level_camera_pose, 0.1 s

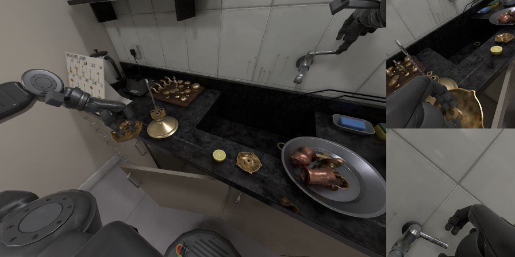R 466 144 482, 24 87 43, 43 -49 75, 40, tips 15 19 124, 24 74 125, 6 74 125, -10 40 66, -22 39 59. L -265 316 319, 18 96 -21, -76 0 -65, 16, tips 14 -30 124, 22 -61 125, 6 -62 125, -10 -43 56, -22 -42 51. Base. Head 30 38. Camera 447, -6 72 69, 100 8 0
R616536370524587543543451575040t500500500i500500500m500500500r500500500l500500500 L434579330518596479424500435016t500500500i500500500m500500500r500500500l500500500 B500500500 E500500

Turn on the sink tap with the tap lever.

R617535372525587543544450575040 L434579330518596479424500435001t502476491i498515494m500511495
